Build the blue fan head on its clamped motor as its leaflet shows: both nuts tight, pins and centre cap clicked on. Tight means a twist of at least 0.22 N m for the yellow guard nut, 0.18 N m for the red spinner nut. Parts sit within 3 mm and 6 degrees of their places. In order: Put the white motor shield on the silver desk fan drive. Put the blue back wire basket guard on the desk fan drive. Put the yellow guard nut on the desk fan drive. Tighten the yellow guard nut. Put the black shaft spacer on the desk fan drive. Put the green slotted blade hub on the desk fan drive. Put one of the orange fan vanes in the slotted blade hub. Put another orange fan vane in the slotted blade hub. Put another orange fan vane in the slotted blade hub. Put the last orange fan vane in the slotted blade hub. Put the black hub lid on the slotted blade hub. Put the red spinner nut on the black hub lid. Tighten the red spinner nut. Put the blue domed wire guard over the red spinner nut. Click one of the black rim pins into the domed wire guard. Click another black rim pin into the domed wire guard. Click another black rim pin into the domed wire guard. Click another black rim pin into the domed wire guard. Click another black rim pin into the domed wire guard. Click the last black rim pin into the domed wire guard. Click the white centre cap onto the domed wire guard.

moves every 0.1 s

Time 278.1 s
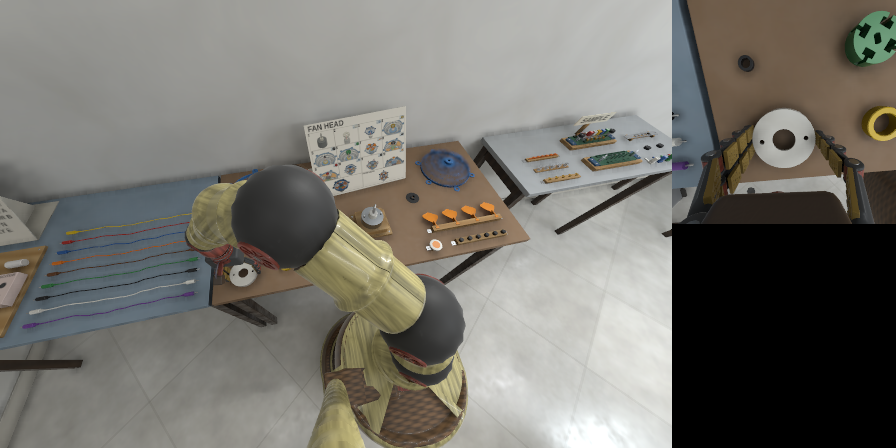C559 R424689319500600500599500515092e494548285

R519471509
R534468517
R547468524
R555470529
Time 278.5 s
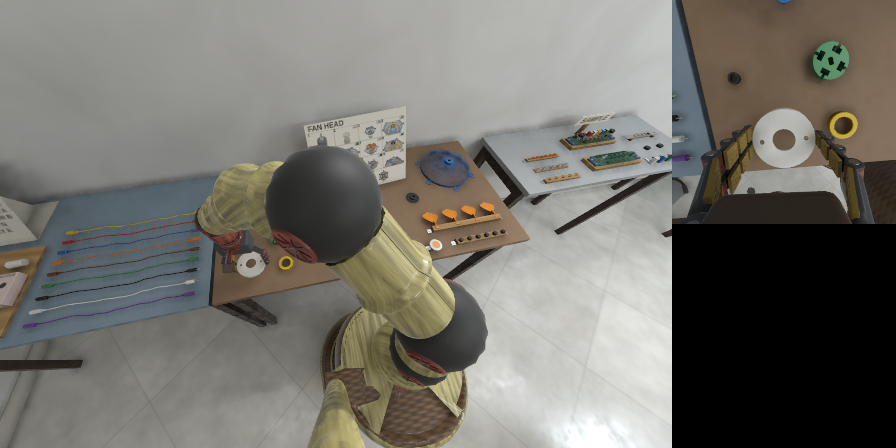C559 R436678325499600500599501515092e506540284

R558471531
R560473531
R560474531
R561476532
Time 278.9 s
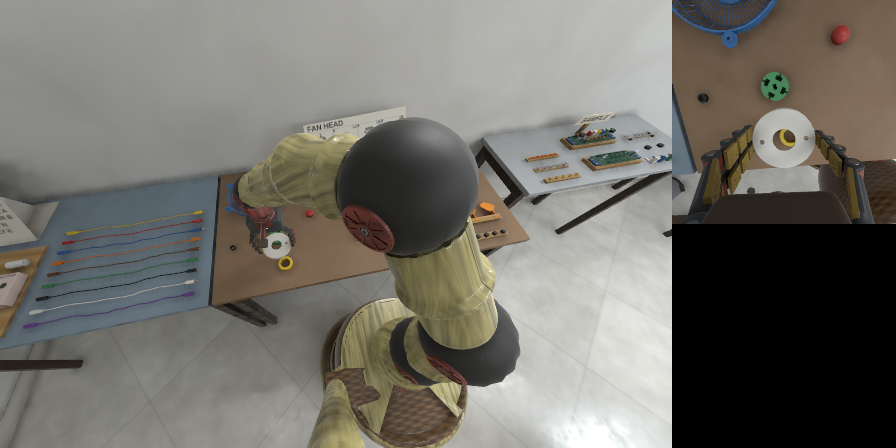C559 R459667337498600499599502515092e522534283

R561477532
R562478532
R562478532
R562479533
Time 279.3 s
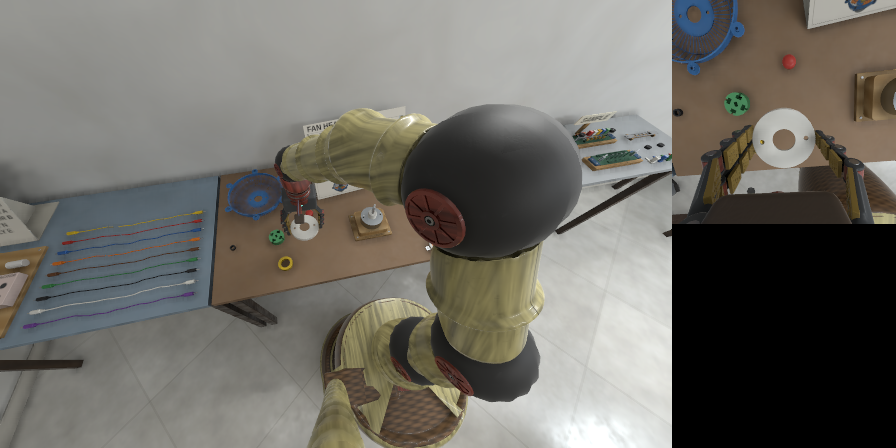C559 R482659350498600499599502515092e534530280

R562481533
R563482533
R563483533
R564484533
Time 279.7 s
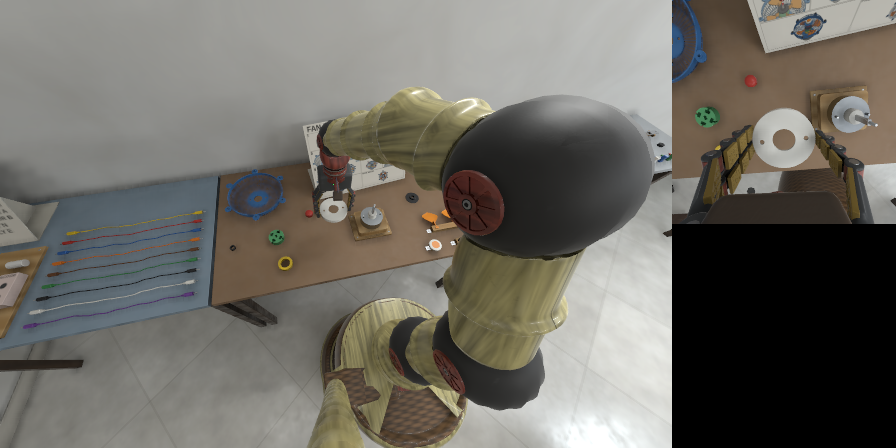C559 R507652363498600499599502515092e541529280

R563485533
R559489531
R554492528501500498500
R543497522
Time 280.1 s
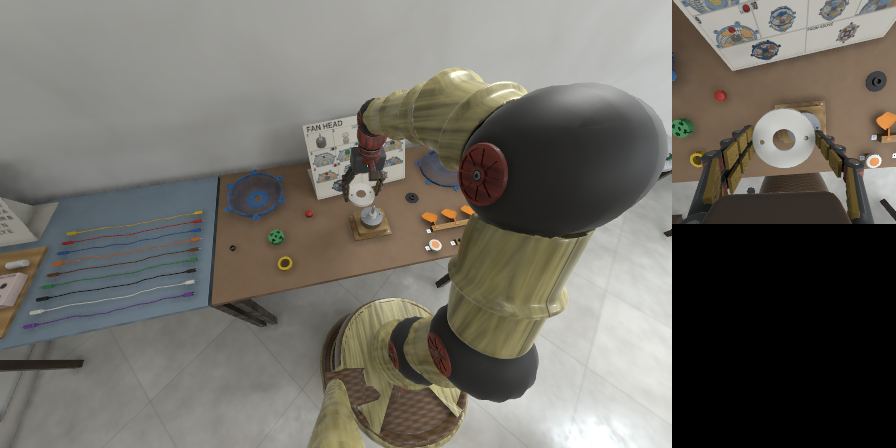C559 R530648375499600499599502515092e545529285

R532502516
R519507509
R510510505
R504508502
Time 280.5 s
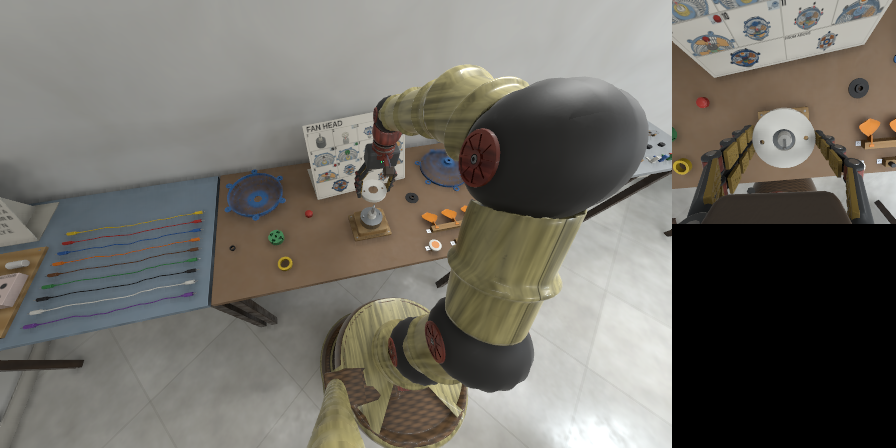C559 R538650380499600499599501515092e547531289

R501505500
hold
hold
hold
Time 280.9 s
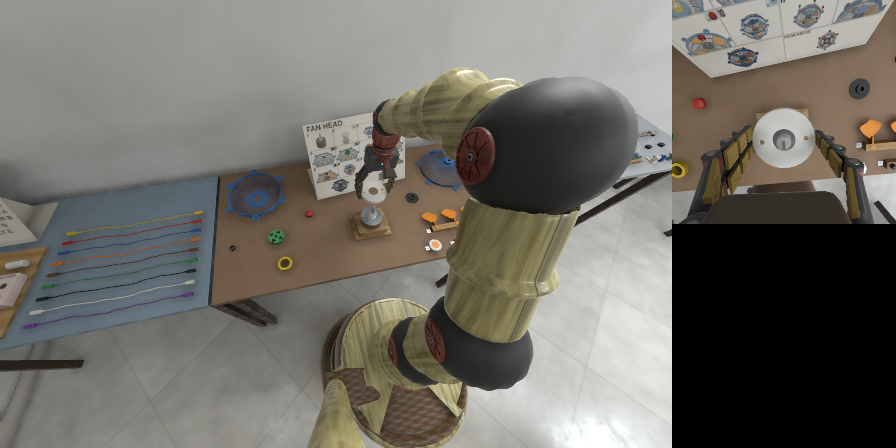C559 R539652380500600500599500515092e547531290

hold
hold
R501499499
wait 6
R502498495
R502498490500501500500
R503499483
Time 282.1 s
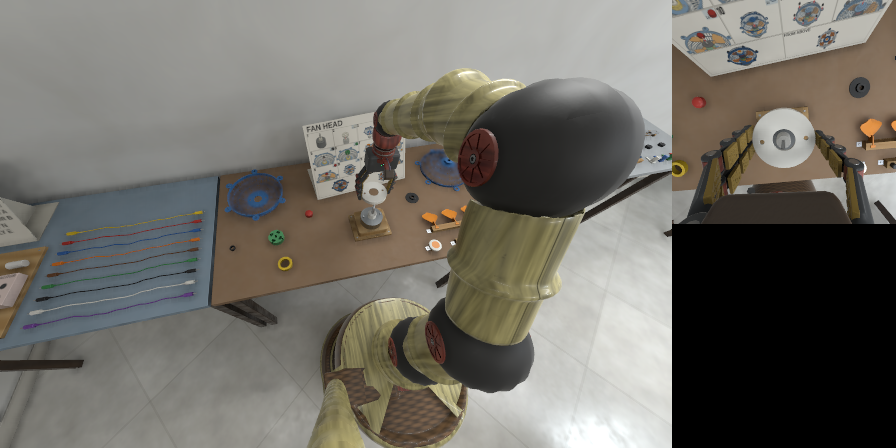C559 R539652379500600500599500515092e547530288

R503499478500501500500
R503500478
R503502481
R502510488
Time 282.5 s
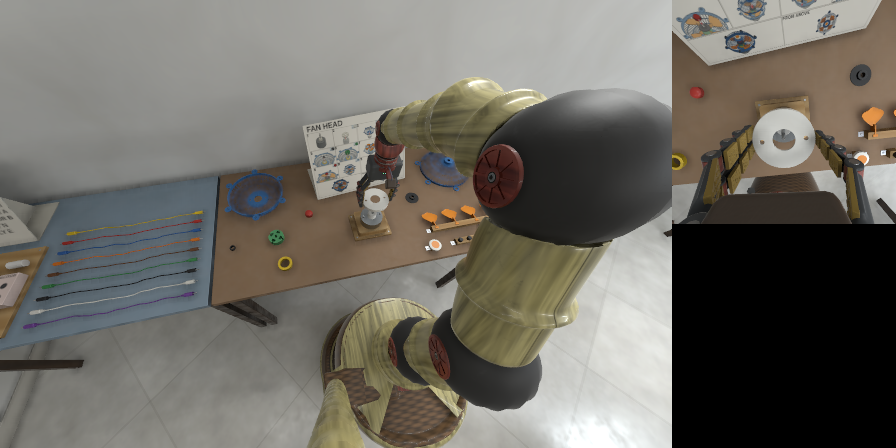C559 R540653371500600500599500514092e548529282

R501518494
R501523498
R501523500
R501520499
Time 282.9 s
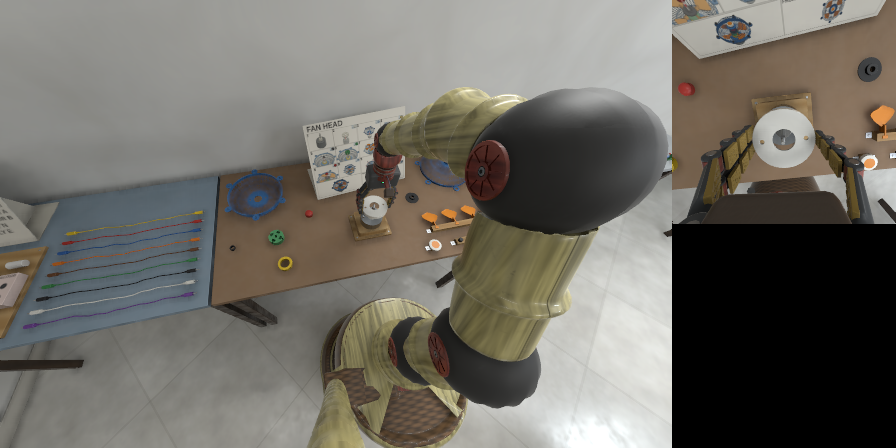C559 R540662370500600499599500514092e547531286

R501517498
R501512499
R501510499
R501506499
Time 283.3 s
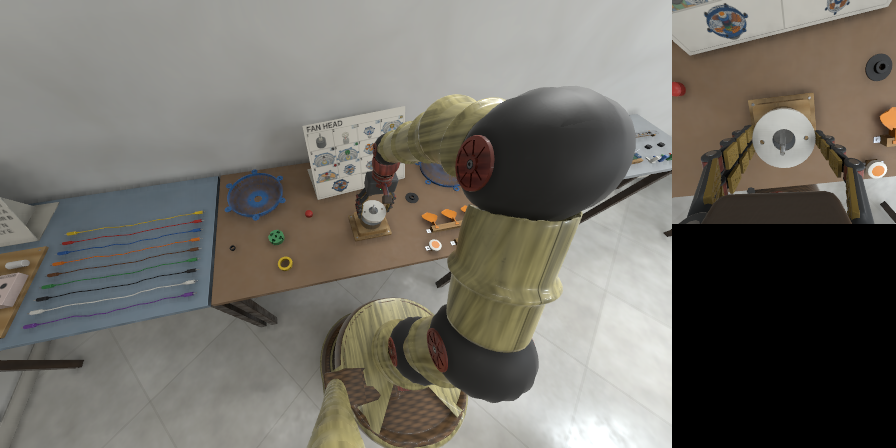C559 R540668370500600500599500514092e547532289

R501504499
hold
hold
hold
hold
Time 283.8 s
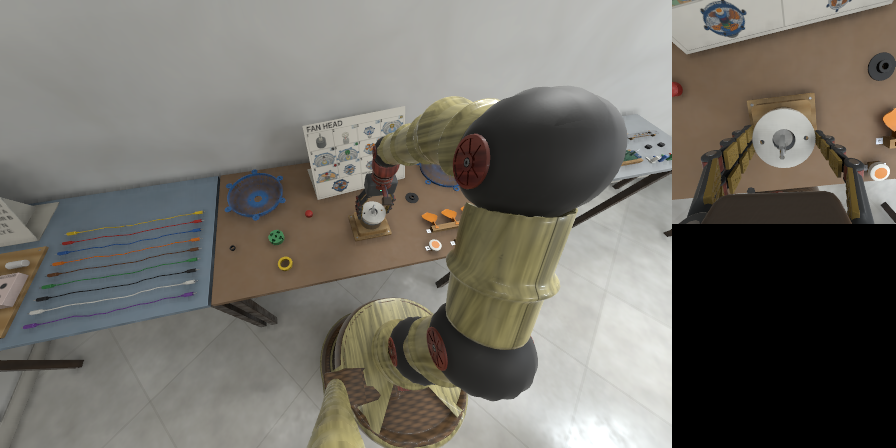C559 R540669370500600500599500514092e547533290

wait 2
R500499499
R500500499
R500501499
R500502499
R500503499
